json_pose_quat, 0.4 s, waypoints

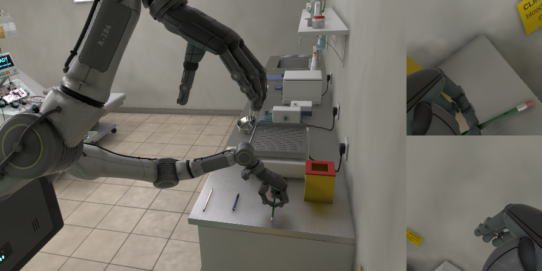R 710 23 1567, 0 0 -100, 100 0 0, 114, tips 18 -13 147, 25 124 148, 5 125 149, -15 125 145, -33 123 122. L 759 601 938, 0 0 -100, -100 -4 0, 0, tips 21 -47 128, 23 -64 130, 8 -53 75, -12 -50 67, -26 -49 61. Camera 854 -536 1747, -28 87 -40, 96 27 -7
{"right": {"position": [0.710, 0.023, 1.567], "rotation": [0.000, -0.707, -0.707, 0.002], "gripper": 0.114, "thumb": [0.018, -0.013, 0.147], "index": [0.025, 0.124, 0.148], "middle": [0.005, 0.125, 0.149], "ring": [-0.015, 0.125, 0.145], "little": [-0.033, 0.123, 0.122]}, "left": {"position": [0.759, 0.601, 0.938], "rotation": [0.000, -0.722, 0.692, 0.003], "gripper": 0.000, "thumb": [0.021, -0.047, 0.128], "index": [0.023, -0.064, 0.130], "middle": [0.008, -0.053, 0.075], "ring": [-0.012, -0.050, 0.067], "little": [-0.026, -0.049, 0.061]}}

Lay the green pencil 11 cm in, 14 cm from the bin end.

{"right": {"position": [0.710, 0.023, 1.568], "rotation": [0.000, -0.707, -0.707, 0.001]}, "left": {"position": [0.714, 0.610, 0.948], "rotation": [-0.002, -0.722, 0.692, 0.000], "thumb": [0.022, -0.053, 0.125], "index": [0.024, -0.057, 0.126], "ring": [-0.012, -0.051, 0.067], "little": [-0.025, -0.048, 0.062]}}
